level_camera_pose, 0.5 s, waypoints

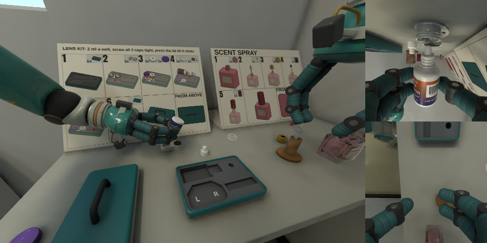R 228 86 181, 0 100 -1, -30 1 95, 32, tips 0 -25 145, 12 24 147, -12 24 147. L -28 151 272, 96 27 11, -11 0 99, 26, tips 0 22 145, 12 -21 146, -12 -21 146. Base. Head -14 26. Camera 216, 0 44 90, 100 0 0
R557521295500600499470501595032t500500500i500500500m500500500 L493538318596527511489500599026t500500500i500500500m500500500 B500500500 E500500

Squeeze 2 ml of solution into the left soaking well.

Rt500499500 L493538318596527511489500599011t500488495i500508498m500511496 E500499
